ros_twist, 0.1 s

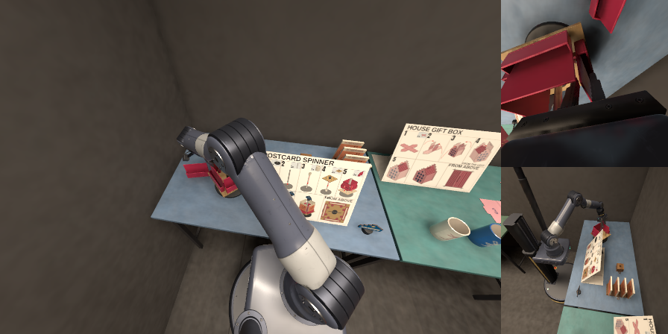R 496 401 137, 31 -27 -91, 71 70 4, 22. Base. Head 10 53. Camera 15 168 772, 59 10 -80, 17 -99 0

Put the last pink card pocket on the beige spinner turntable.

twist: {linear: {x: -0.032, y: 0.024, z: 0.093}, angular: {x: 0.00, y: 0.00, z: 0.00}}
gripper: {position: 0.022}
cmd_vel: {linear: {x: 0.000, y: 0.000}, angular: {z: 0.00}}
head: {pan: 0.00, tilt: 0.00}
